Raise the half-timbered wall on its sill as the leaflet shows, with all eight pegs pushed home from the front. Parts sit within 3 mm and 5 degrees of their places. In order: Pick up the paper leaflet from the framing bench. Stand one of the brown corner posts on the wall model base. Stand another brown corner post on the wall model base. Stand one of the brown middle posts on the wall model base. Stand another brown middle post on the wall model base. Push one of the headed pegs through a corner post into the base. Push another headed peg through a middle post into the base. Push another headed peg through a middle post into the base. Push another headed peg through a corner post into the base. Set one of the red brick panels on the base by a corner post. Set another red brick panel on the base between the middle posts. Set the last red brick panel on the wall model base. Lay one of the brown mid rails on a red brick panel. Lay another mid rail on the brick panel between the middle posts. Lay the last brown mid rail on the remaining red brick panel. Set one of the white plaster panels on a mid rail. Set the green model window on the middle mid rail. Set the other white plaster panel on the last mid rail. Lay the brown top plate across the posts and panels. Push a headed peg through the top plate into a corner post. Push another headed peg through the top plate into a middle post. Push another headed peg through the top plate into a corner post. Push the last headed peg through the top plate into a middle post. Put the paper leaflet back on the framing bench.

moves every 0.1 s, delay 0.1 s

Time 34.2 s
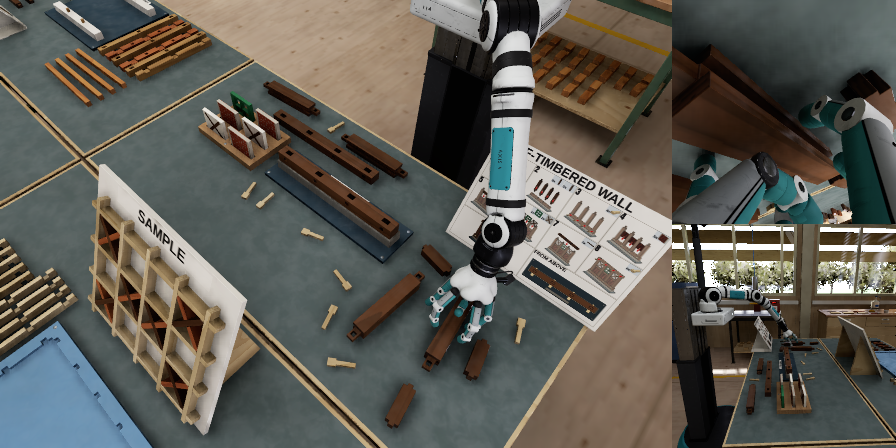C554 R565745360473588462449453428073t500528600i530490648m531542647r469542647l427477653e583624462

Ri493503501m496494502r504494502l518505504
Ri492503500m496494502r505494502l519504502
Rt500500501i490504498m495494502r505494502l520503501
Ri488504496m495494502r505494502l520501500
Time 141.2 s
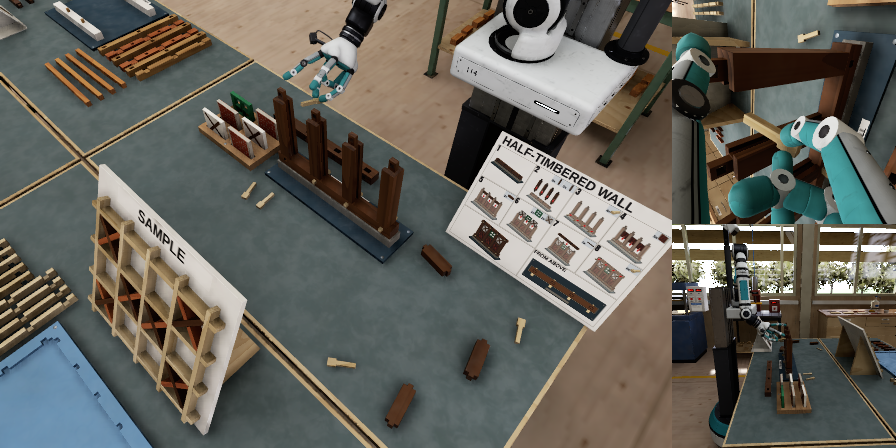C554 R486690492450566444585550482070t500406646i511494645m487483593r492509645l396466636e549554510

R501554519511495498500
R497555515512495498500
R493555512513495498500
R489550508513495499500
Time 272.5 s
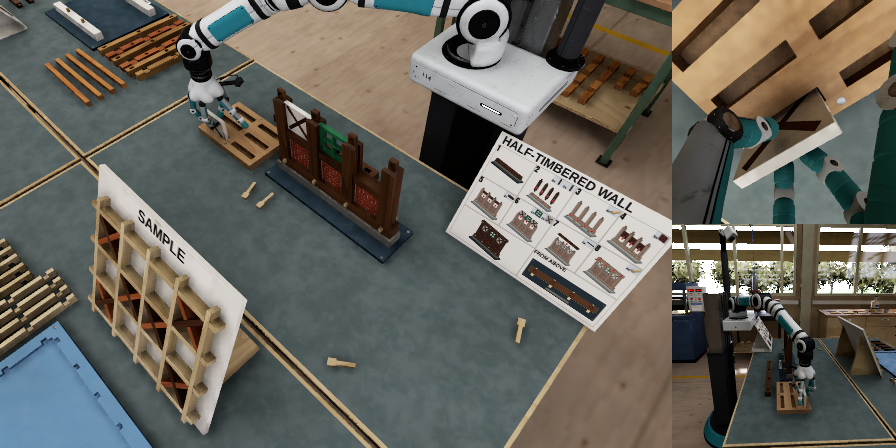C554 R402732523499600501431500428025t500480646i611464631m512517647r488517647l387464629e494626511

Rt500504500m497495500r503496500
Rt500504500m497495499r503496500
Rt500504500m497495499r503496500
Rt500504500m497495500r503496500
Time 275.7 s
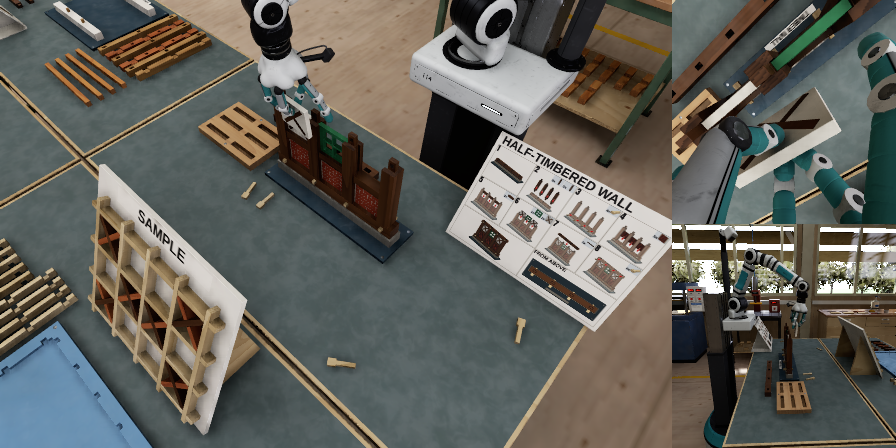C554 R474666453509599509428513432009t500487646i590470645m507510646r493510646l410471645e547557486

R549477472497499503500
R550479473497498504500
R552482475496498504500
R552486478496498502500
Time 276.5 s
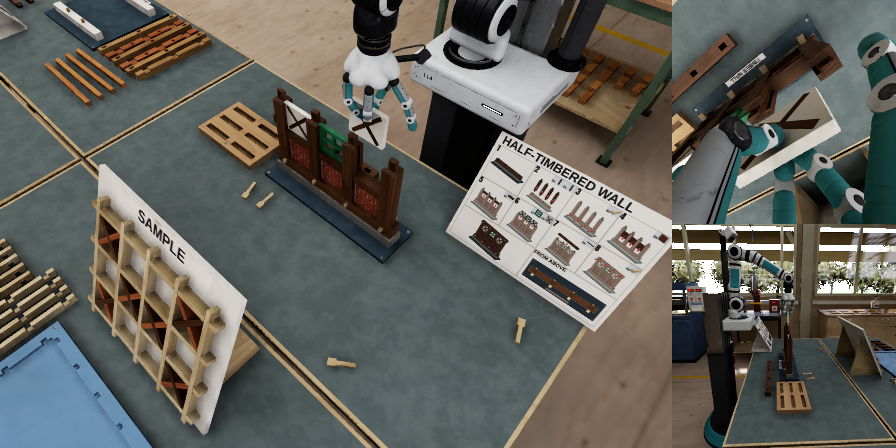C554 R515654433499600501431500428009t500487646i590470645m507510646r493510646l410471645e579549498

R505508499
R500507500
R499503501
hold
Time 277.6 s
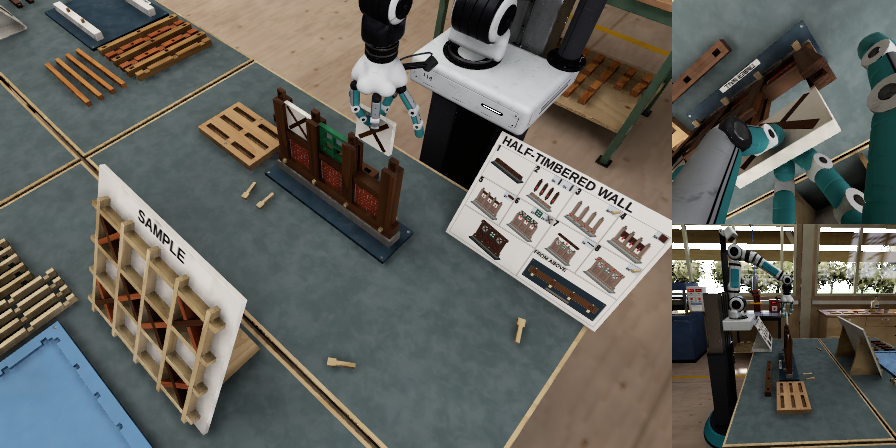C554 R517657432500600500431500428009t500487646i590470645m507510646r493510646l410471645e579549499

hold
hold
hold
R500504500502501498500
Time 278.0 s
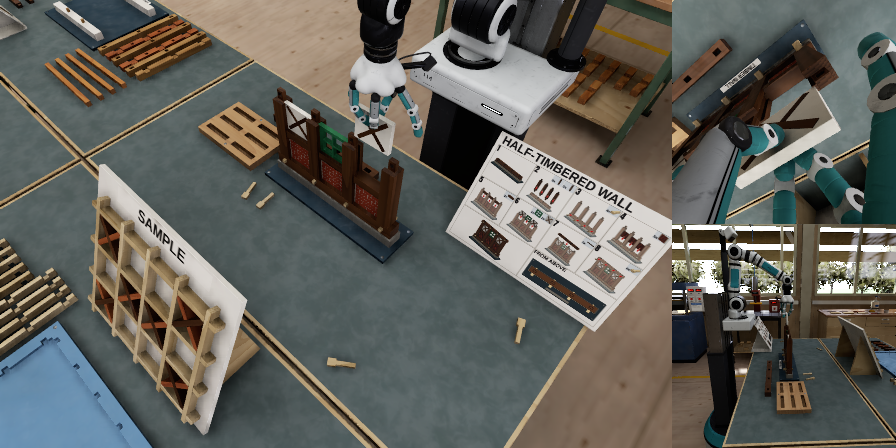C554 R517658433500600500431500428009t500487646i590470645m507509646r493510646l410471645e579549499

R500510499504502497500
R499515499
R499517501
R500514502
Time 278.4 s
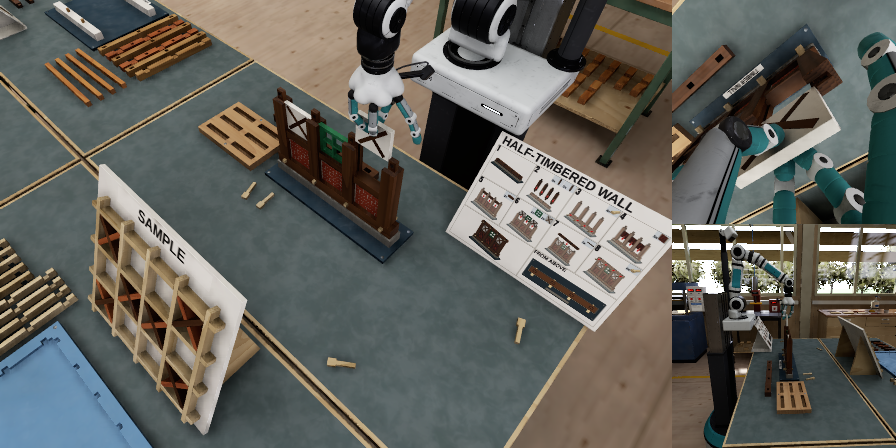C554 R517663432502600504430504429009t500487646i590470645m507509646r493510646l410471645e576549495

R501510502
R500508501
R500509501499500500500
R500512502497500502500
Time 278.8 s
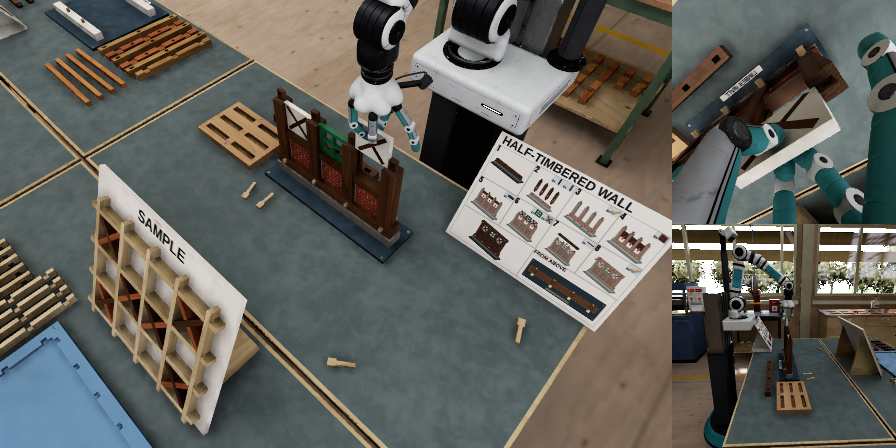C554 R517668432502600503430504429009t500487646i590470645m508509646r493510646l410471645e574550493

R501517503495500504500
R501523503495500505500
R501527502495500505500
R500527501496500504500
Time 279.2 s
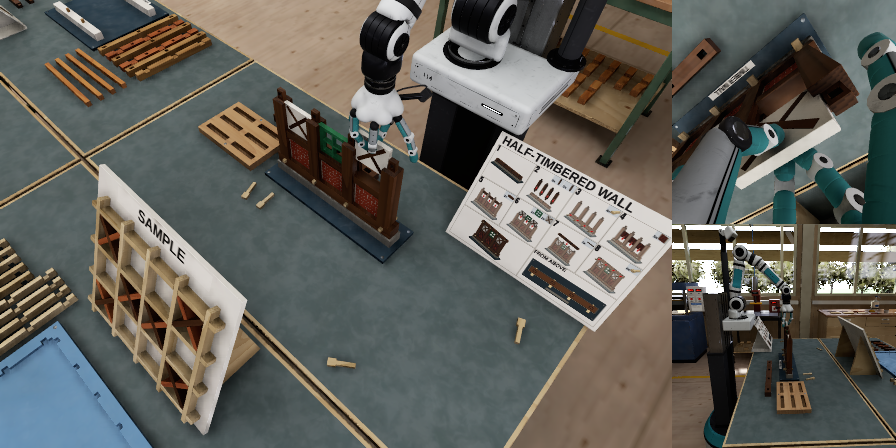C554 R517677432497600497430496429009t500487646i590470645m508510646r493510646l410471645e573550492

R500524501497500503500
R500517502
R500510502498500501500
R500506501t501511494r503491496
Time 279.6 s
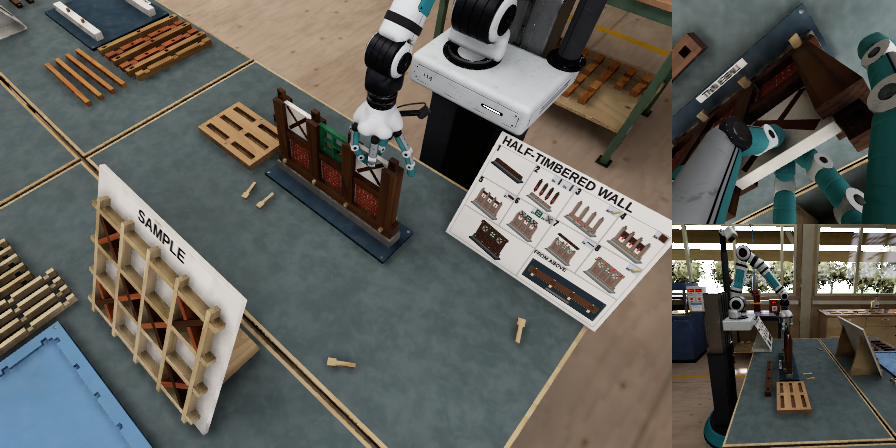C554 R517686432493600494430491429009t500487646i590470645m508510646r494510646l410471645e570551488

R500505501
hold
hold
hold
Rt501508496m498493497r502493496
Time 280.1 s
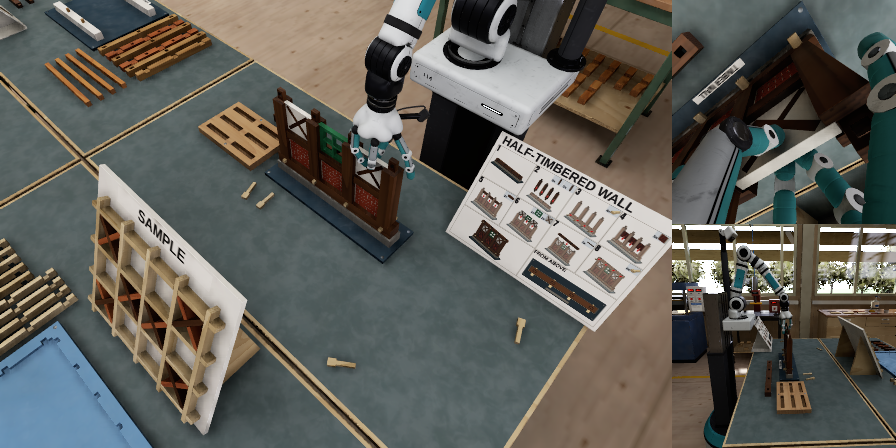C554 R517688432493599493430490429009t500487646i590470645m508510646r493510647l410471645e569551487

Rt500503499m499498499r501498499
Rt500499500m500501500r500501500
hold
Rt500499500m501500500r499500500
Rt500499500m501500500r499500500
Rt500497499m502502499r498502499
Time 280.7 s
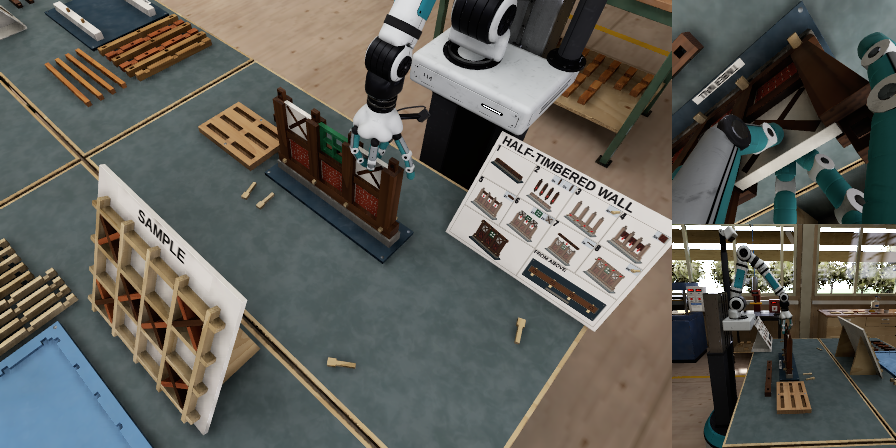C554 R517688432493599493430490429013t500485646i590470645m508512647r493512647l410471645e568551487

Rt500492499i508498496m505506499r494507499l492497496
Rt500492500i513496493l485495491
Rt500496501i513496492r496504501l484495490
R500497501i513496491m501502501l487496491
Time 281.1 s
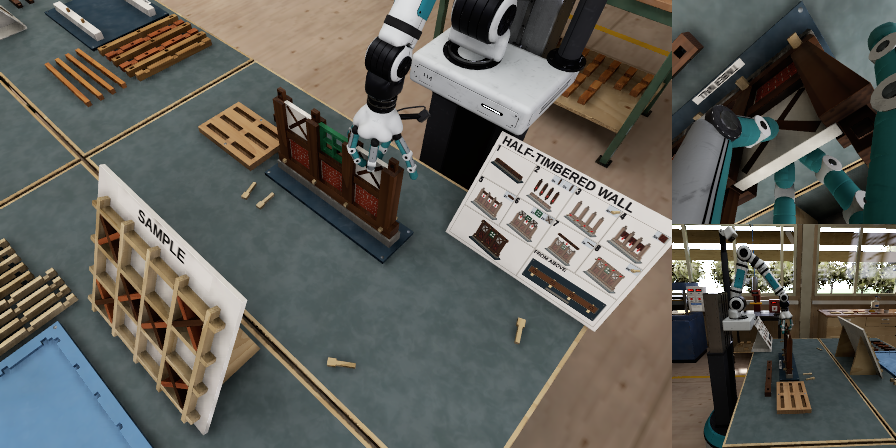C554 R517688432493599493430490429027t500478646i599468640m512516646r488517646l401468640e568551487

R500483501i511497491l490497492
R500468503i509497493
R499459512
R496460523501500499500l498499498
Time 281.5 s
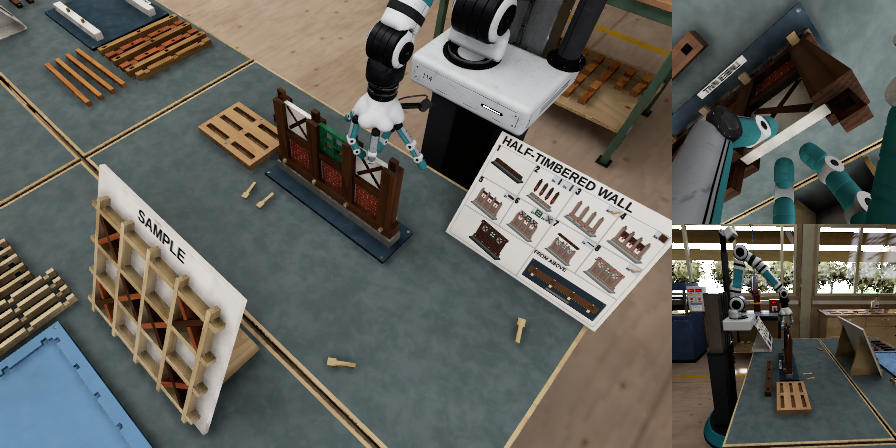C554 R517679433493599493430490429028t500478646i612464630m513518647r487518647l389464631e573550492

R491476539502500496500
R487496550504500494500
R484512553505499494500
R483523552504499494500
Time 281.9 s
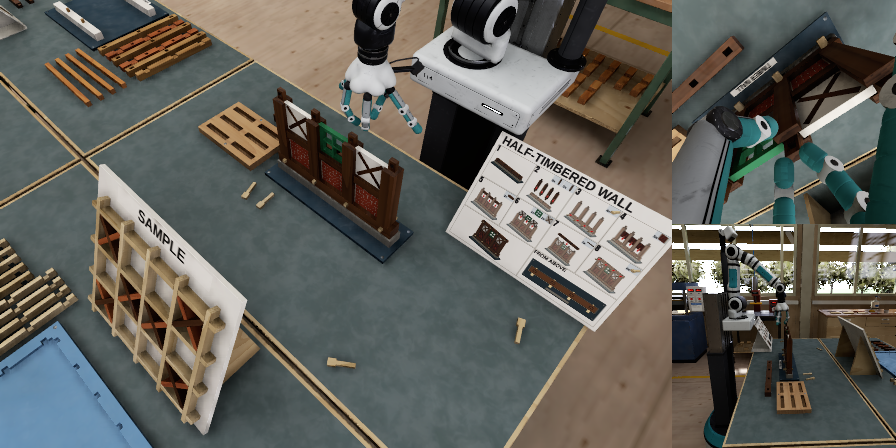C554 R513671451498600496430496429028t500478646i613463629m513518647r487518647l388463630e581549501

R483530549503500494500
R483535545502500496500
R482539542501500498500
R481541540
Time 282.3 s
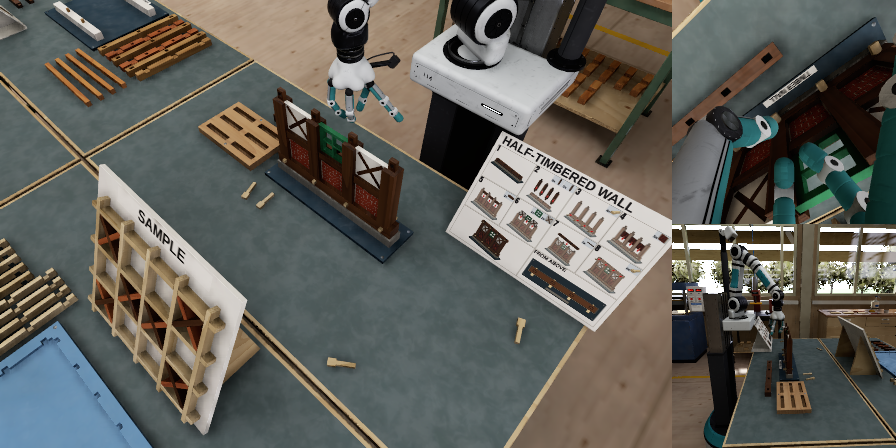C554 R506685471506600498430503428028t500478646i612463630m513518647r487518647l388463630e571550497

R481543538501500501500
R481543537501500503500
R481543536501500504500
R481544535502500504500
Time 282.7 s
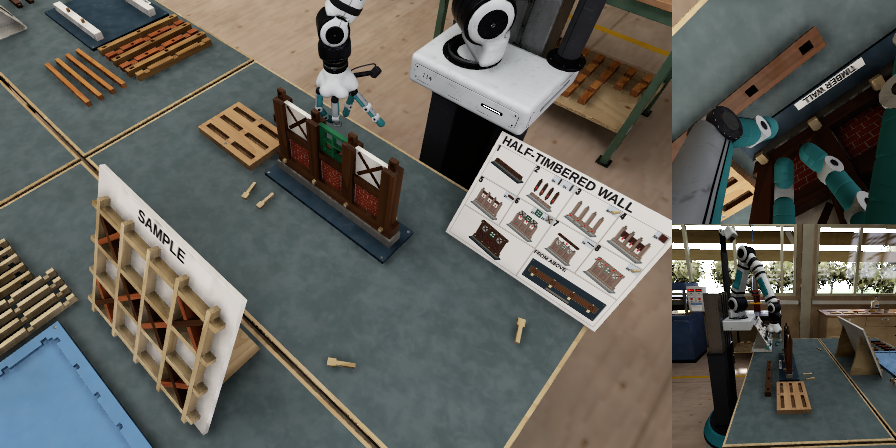C554 R498703487505600498430502428028t500478646i612463630m513518647r487518647l388463630e552554496

R481545534502499504500
R482545533501499504500
R485542531501499503500
R488537526501499502500
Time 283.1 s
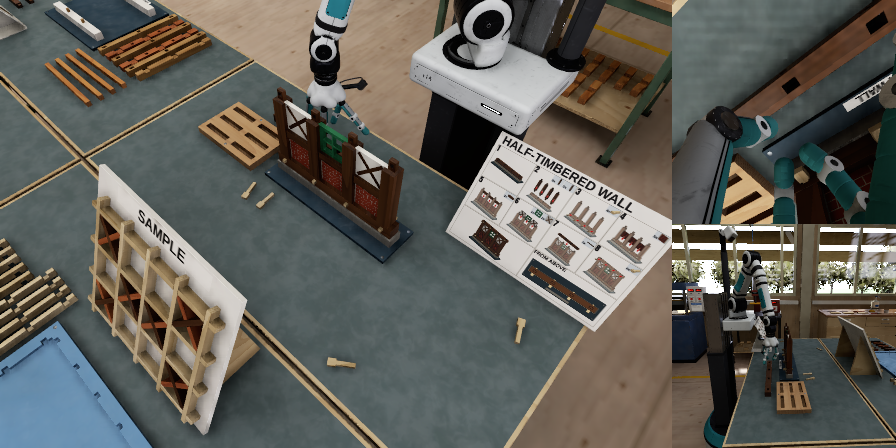C554 R489722501501600499431500428028t500478646i612463630m513518647r487518647l388463630e531564500

R492530519
R495523512500499501500
R498516506
R500510502
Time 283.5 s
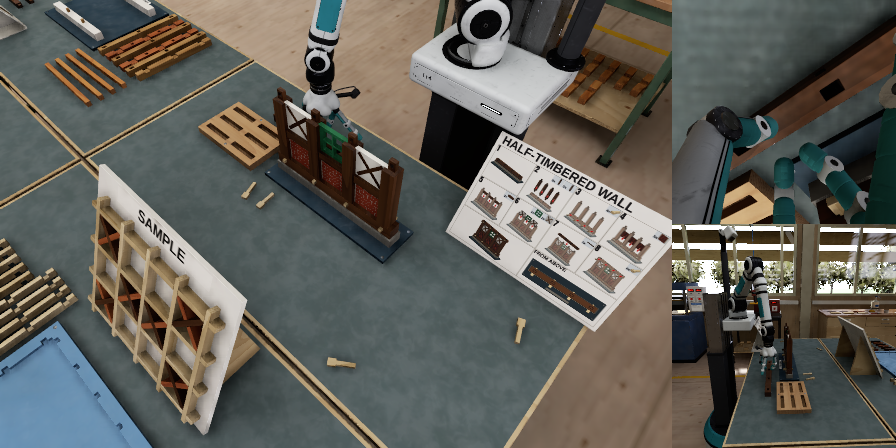C554 R486734509500600499432499427028t500478646i612463630m513518647r487518647l388463630e519574506

R502505500
hold
hold
hold
hold
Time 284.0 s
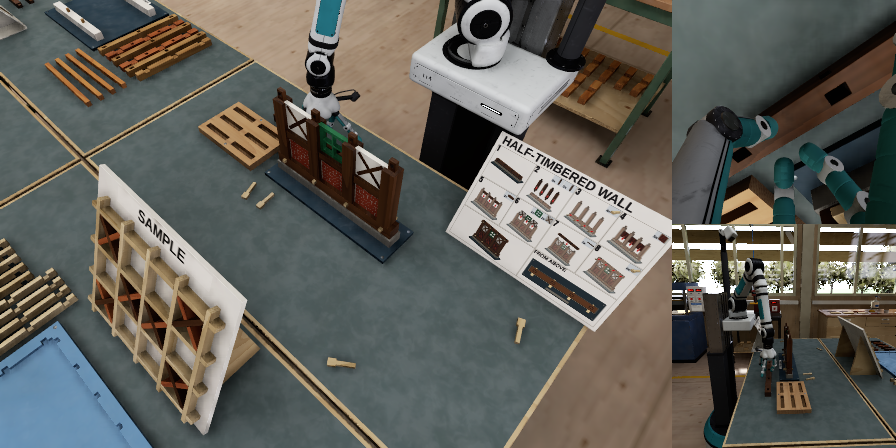C554 R486736509499600500432499427028t500478646i612463630m513518647r487518647l388463630e517577506

hold
R502499500
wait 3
Rt500487500i503499497m504506499r495506499l501500500
hold
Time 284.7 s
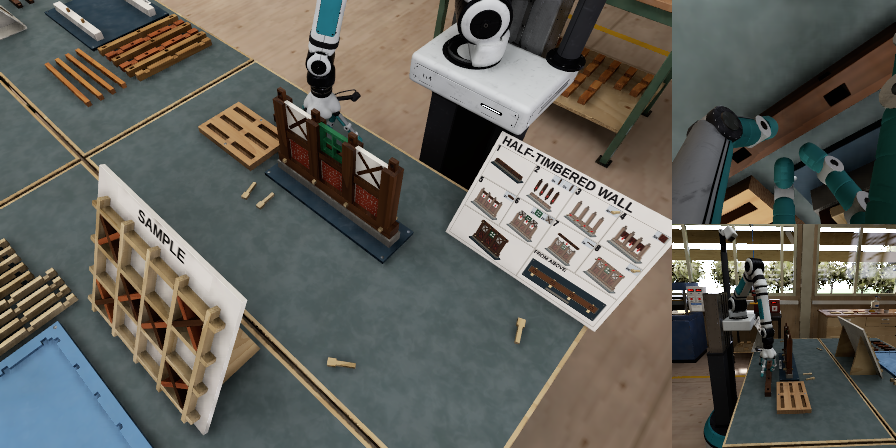C554 R486736509499600500432499427028t500478646i612463630m513518647r487518647l388463630e517576506

Rm504506499r496506499l502501501
Rm506508500r495508500l502501502
Rm507509501r494509501
Rm507509501r494508501
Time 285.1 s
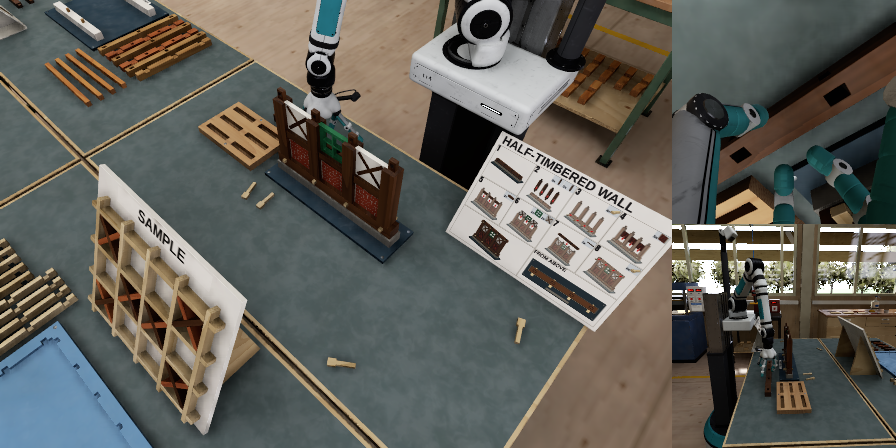C554 R486736509499600500432499427047t500465646i615462627m517524646r482525646l390464631e517576506

hold
Rm502503500
hold
Rr499501500
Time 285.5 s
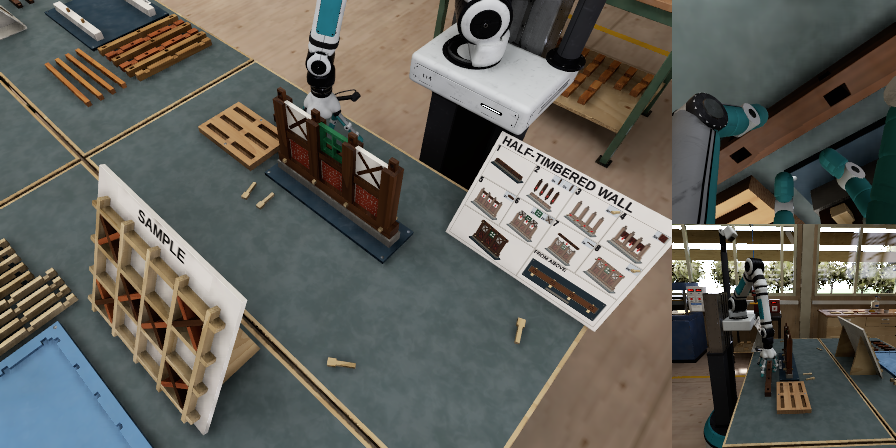C554 R486736509499600500432499427061t500465646i615462627m524533646r476533647l391465632e517576506

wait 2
R500505499
R500512499500500499500
R501516500
R500517500
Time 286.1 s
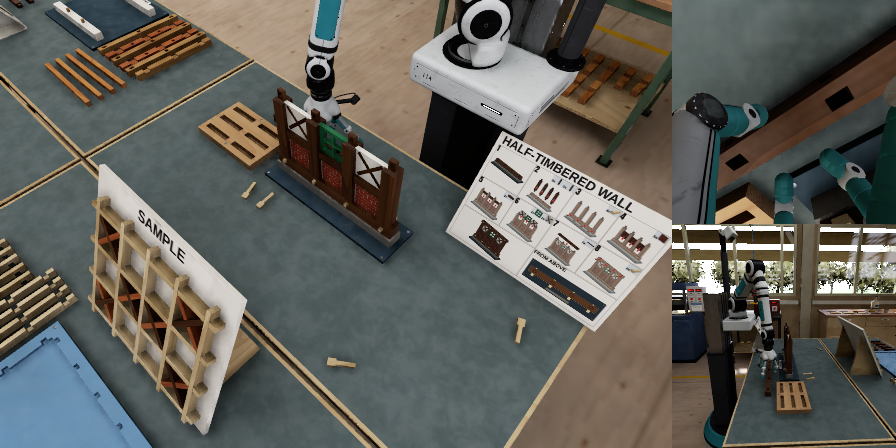C554 R486740508500600500432500426062t500465646i615462627m524533646r476533647l391465632e515579506

R501515500
R501511500
R501507500
R501505500
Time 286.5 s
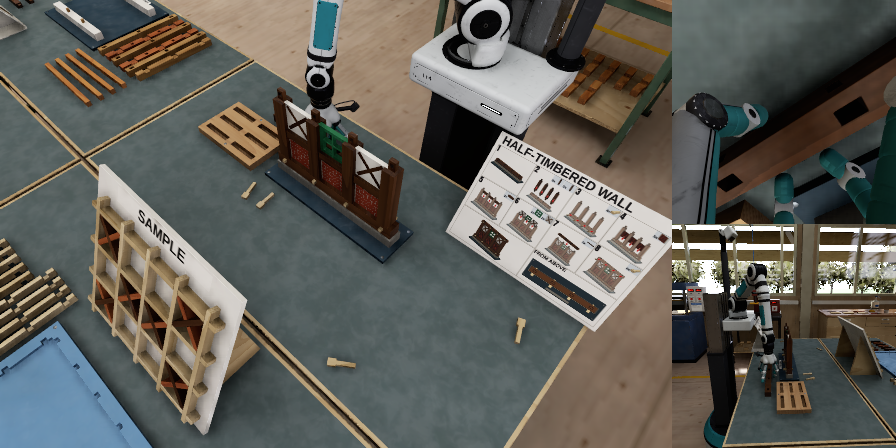C554 R486746508500600500432500427062t500465646i615462627m524533646r476533647l391465632e510584506

hold
hold
hold
Rt500512500m496494502r504494502
R501500500
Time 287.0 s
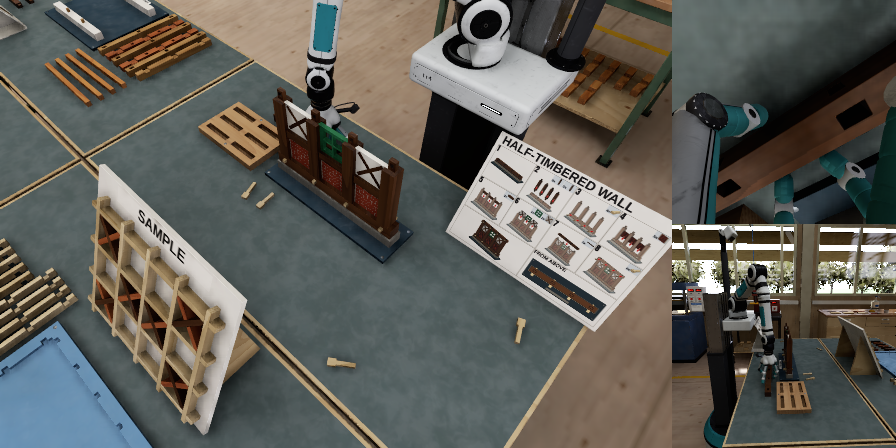C554 R486747508500600500432500427061t500465646i615462627m524533647r476533647l391465632e510585506

Rt500510500m496494502r504494502
Rt500504500m496494501r505494501
Rt500505499m495494501r505493500
Rt500506499m495493500r506492499
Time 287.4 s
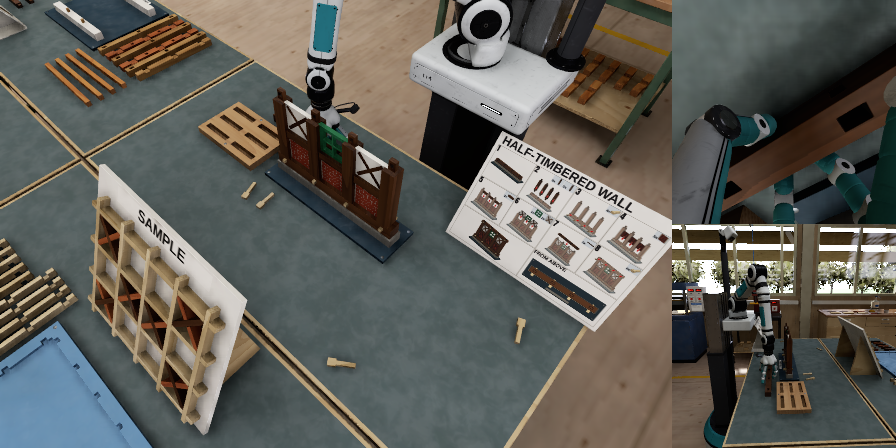C554 R486747508500600500432500427043t500476647i615462627m519526649r481526650l391465632e509586506

Rt500507498m495493500r506491499
Rt500508497m495492499r506491498
Rt500509496m494490498r506489497
Rt500510495
Rt500511493m496491497
Rt500512492m497491497r504490497
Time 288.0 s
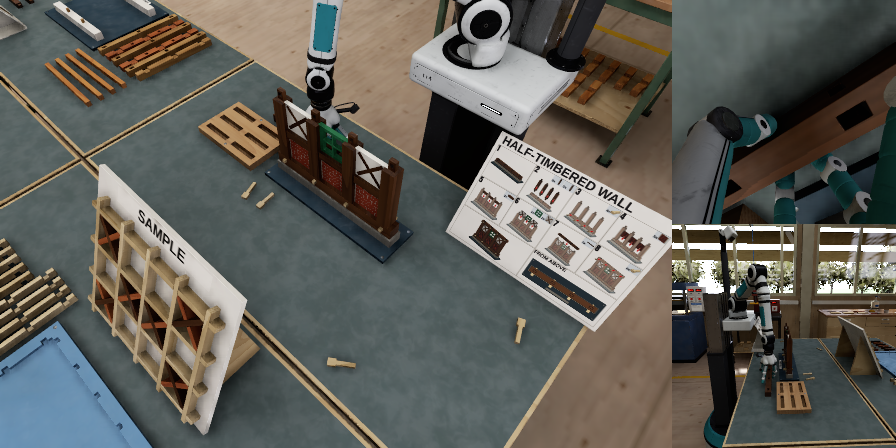C554 R486747508500600500432500427038t500476648i615462627m516524651r484524651l391465632e510585506

R501497501
R501482501
R500465500501501500500
R498449496501502501500
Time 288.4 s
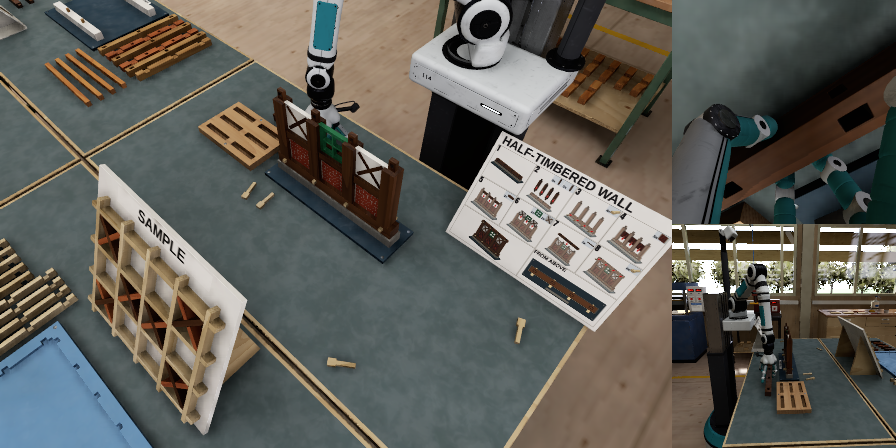C554 R486744508500600500432500427038t500477646i615462627m516524652r484524651l391465632e511583506

R497441493500502501500
R495437493500503501500
R493437494501503501500
R492438496501504501500
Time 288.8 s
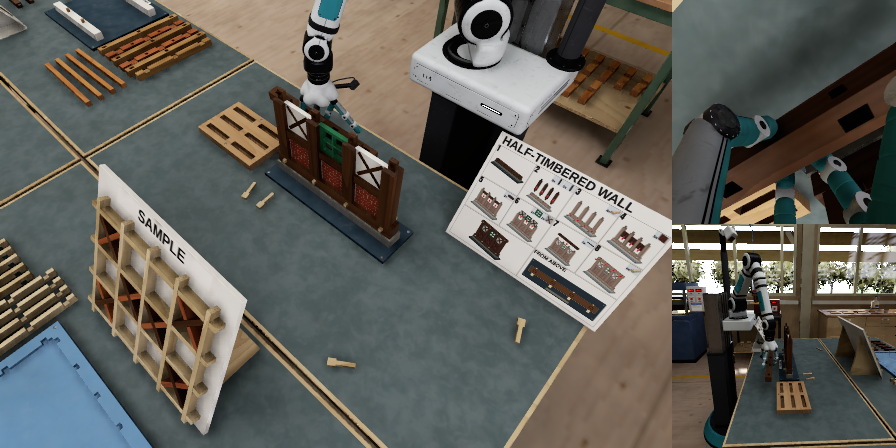C554 R484720506499600501429499429038t500477646i615462627m516524652r484524651l391465632e529566503

R490438497501505502500
R489438496501506503500
R489439493501507503500
R490441486500508503500
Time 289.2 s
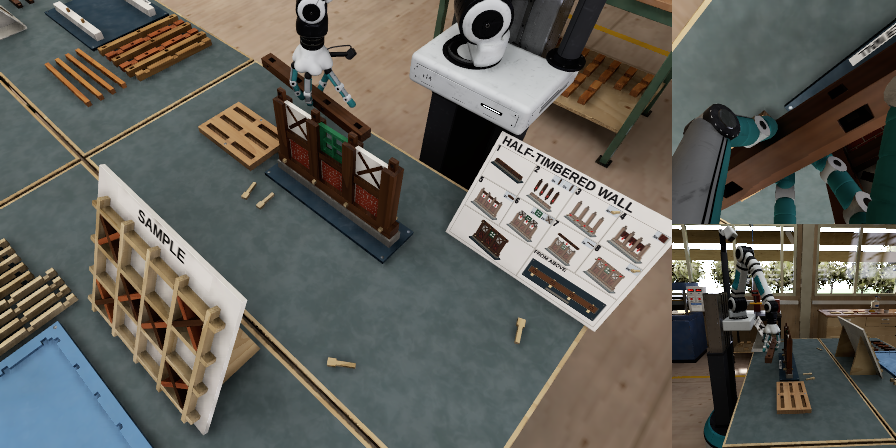C554 R480693504495600503425498434038t500477646i615462627m516524652r484524651l391465632e550554501

R492443479499508503500
R497450468498506502500
R503458459497504501500
R511470451496501499500
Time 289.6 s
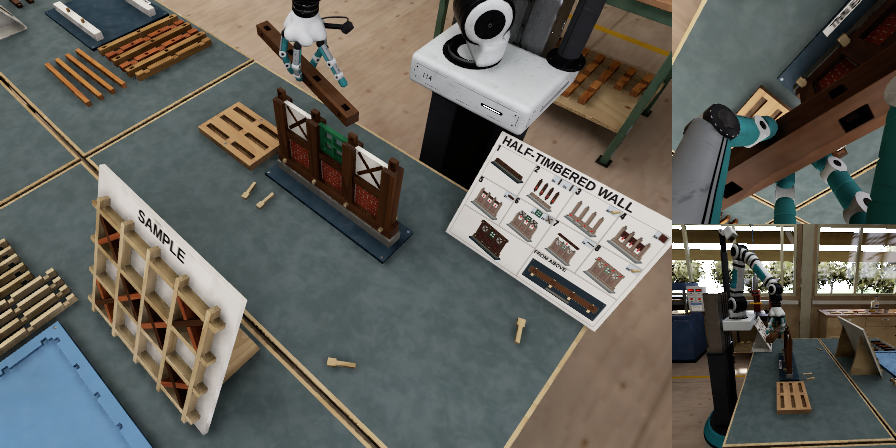C554 R477669495491600503418494443038t500477646i615462627m516524652r484524651l391465632e567550500

R518481447496497497500
R525493446497494496500
R529501448498491495500
R529508452500488496500
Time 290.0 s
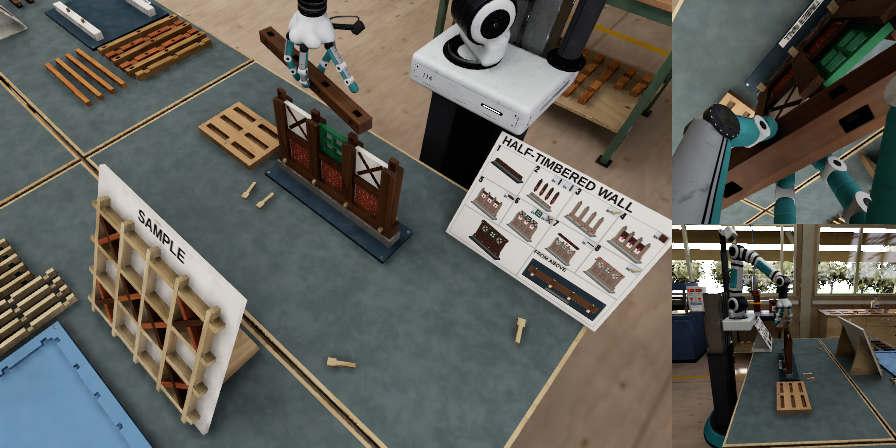C554 R484660472494600498419494441038t500477645i615462627m516524652r484524651l391465632e574549498

R526513459501488497500
R518516473501490497500
R509517486500494498500
R502515495
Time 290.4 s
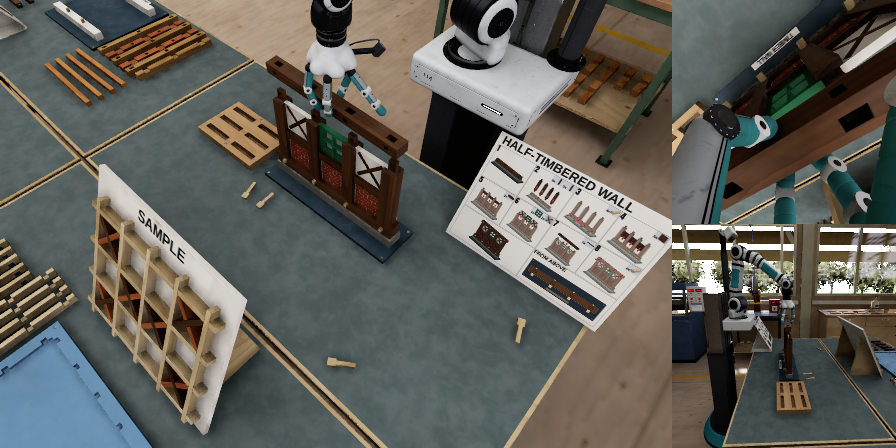C554 R495665455499600500430499429038t500477645i615462627m516524652r484524652l391465632e572550496

R501510500499499500500
R500504501
hold
hold
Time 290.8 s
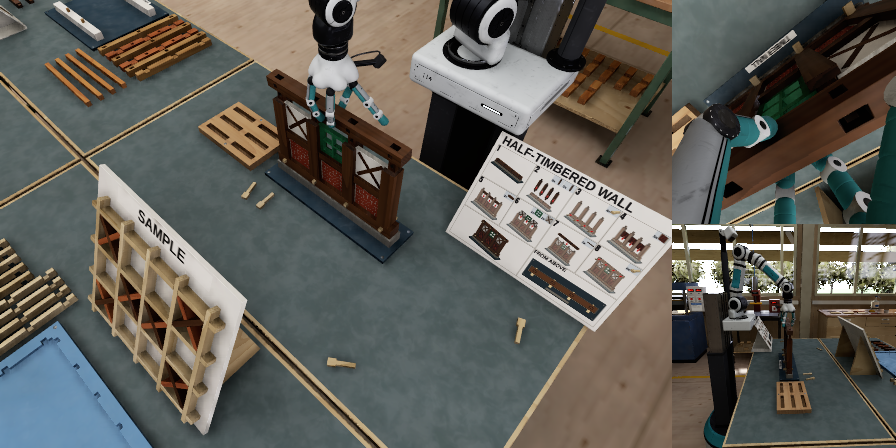C554 R495670453500600499431499427038t500477645i615462627m516524652r484524652l391465632e569550494

hold
hold
hold
R500499502
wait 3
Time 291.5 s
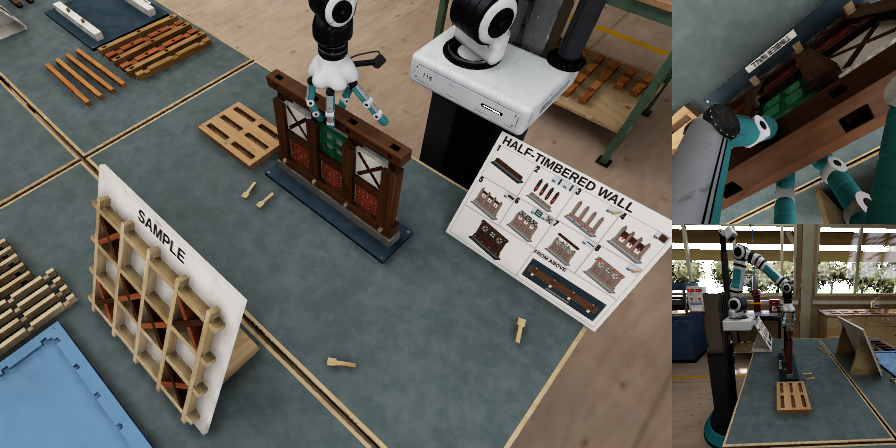C554 R495670453499600499431499427038t500477645i615462627m516524652r484524652l391465632e569550494

R500499501499500501500
R501501502498500503500
R501502502497500504500
R501501502496500504500
R501501502497500504500
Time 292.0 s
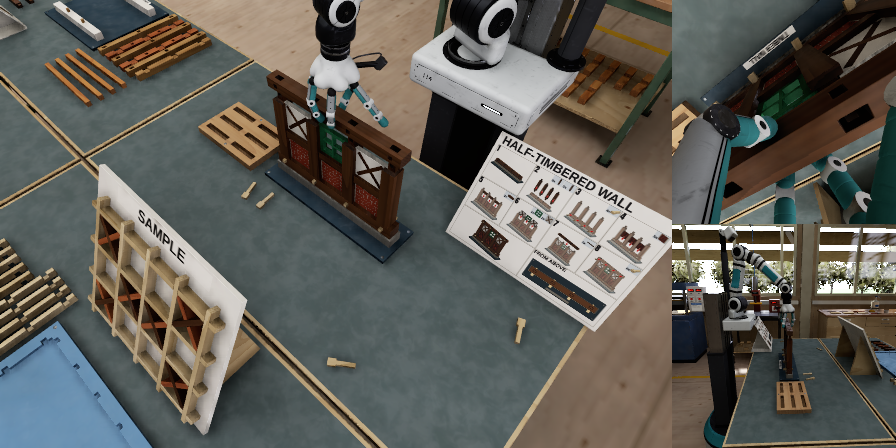C554 R495671453496600497431495427038t500477645i615462627m516524652r484524652l391465632e571550495

R501503502
R500504501
R500505501
R500504501
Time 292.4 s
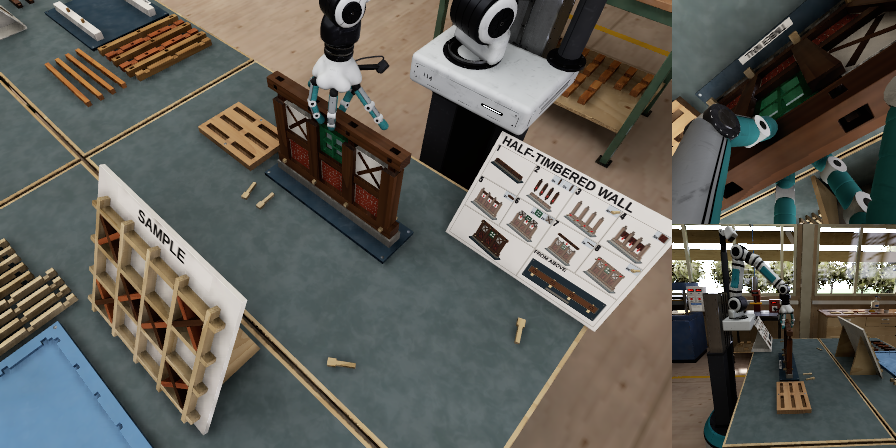C554 R495673454492600494432490428038t500477645i615462627m516524652r484524652l391465632e572550496

R500504501
R500504501
R501504501
R501504501
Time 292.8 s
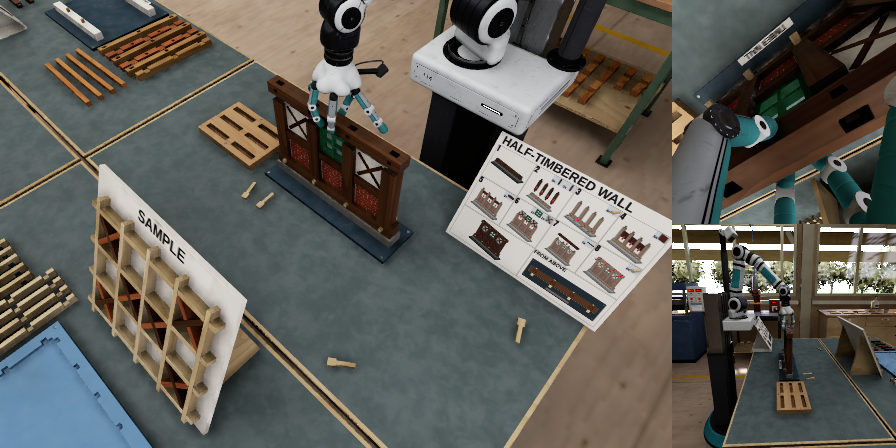C554 R495675453493600494432491428038t500477645i615462627m516524652r484524652l391465632e570550495

R500504501
R500504501
R500503501
R500503501
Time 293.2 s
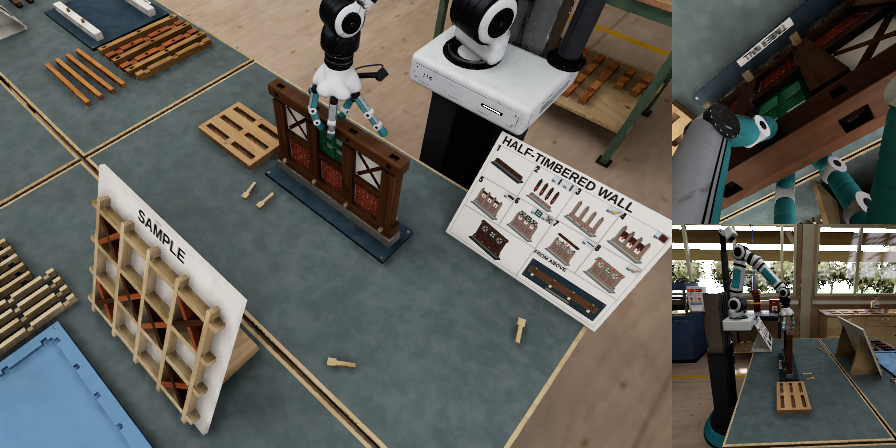C554 R495678453492600494432491428038t500477645i615462627m516524652r484524652l391465632e569550494

R500504501
R500503501
hold
R500499501
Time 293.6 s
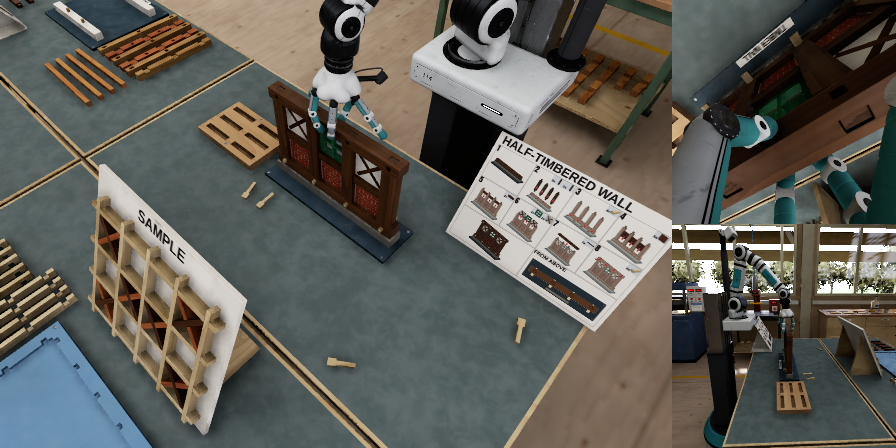C554 R495680453492600494432491428037t500477645i615462627m516524652r484524651l391465632e567550493

hold
R500499501
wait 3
Rt500491500i501500499m506508501r494508501
Rt500486499m505506499r495506499
Rm505506499r495506499
R501500501t500494501m505506499r495506499
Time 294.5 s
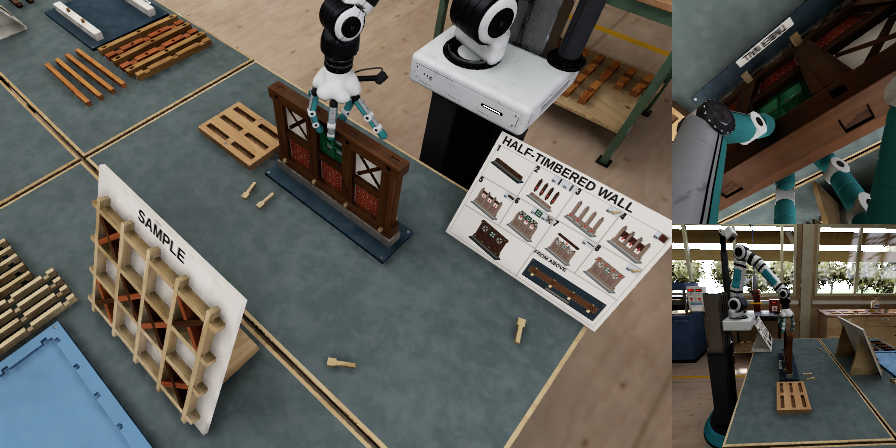C554 R495679453492600494432491428048t500471645i616462626m519528652r481528652l391465632e568550493

Rt500502501m503504498r497504498
Rt500505502r497502498
Rm501500498r499500498
Rm500499498r500499498
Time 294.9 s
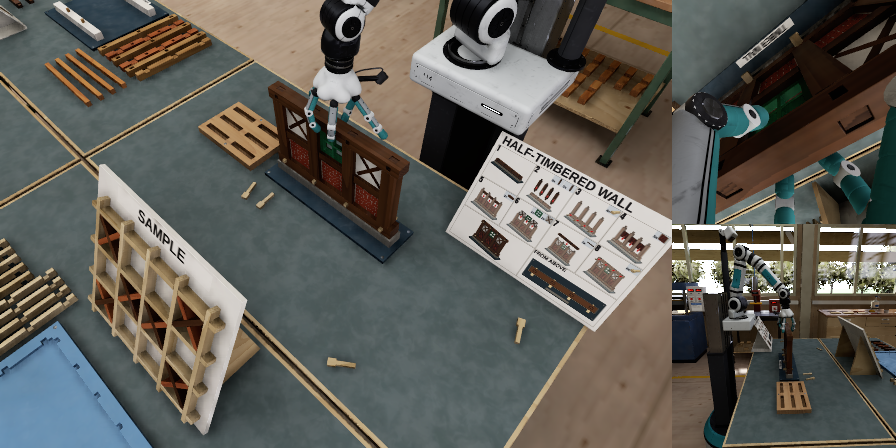C554 R495680453492600494432491428059t500467646i616463626m523532649r477532649l391465632e568550493

Rm500499498
hold
Rr500500499
hold
R500497501
R500487501
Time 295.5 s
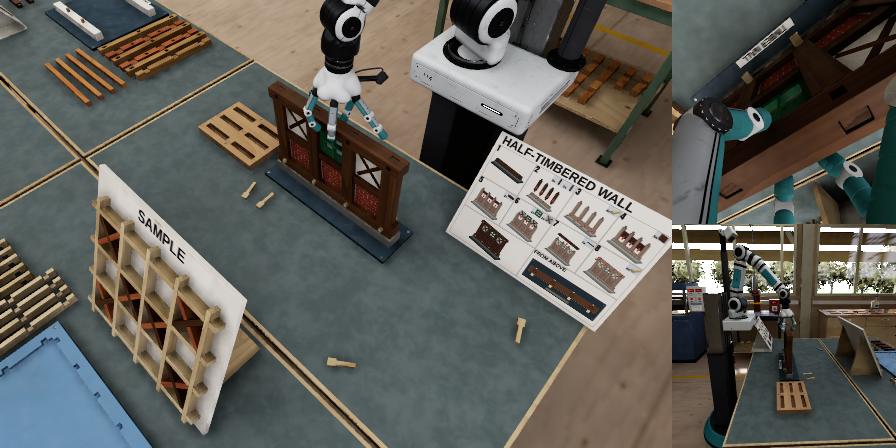C554 R496680453493600494432491428056t500469647i616463626m523531647r477531647l391465632e568550493

R500478501
R500476502
R500480501
R500489501
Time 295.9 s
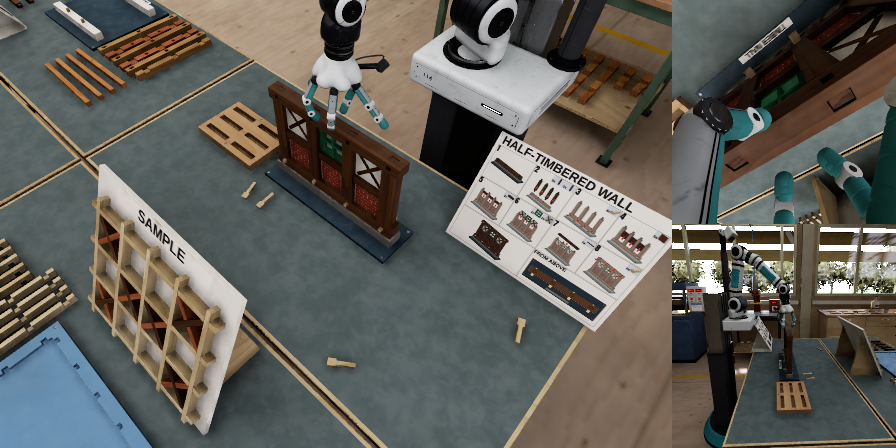C554 R495671454492600494432490428056t500469647i616463626m523531647r477531647l391465632e572549496

R500496501
hold
hold
Rt500487500i503499497m495493500r504494501l506502504
Rt500480502i494502506m496495501r504495501
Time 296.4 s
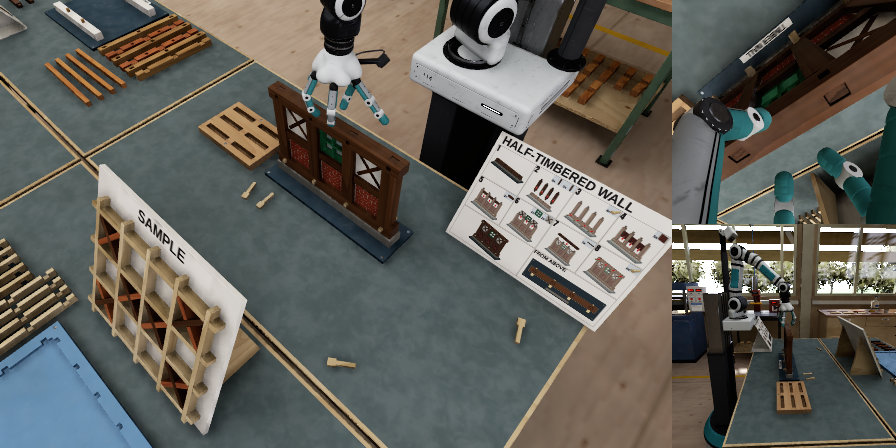C554 R495669454492600494432491428056t500469647i616463626m523531647r477531647l391465632e574549497

Rt500476503i488504511m492489496r504495502
Rt500477501m492489495r505494500
Rt500482500i487504510m492489494r505493499
Rt500485500i487504509m492489494r505492499
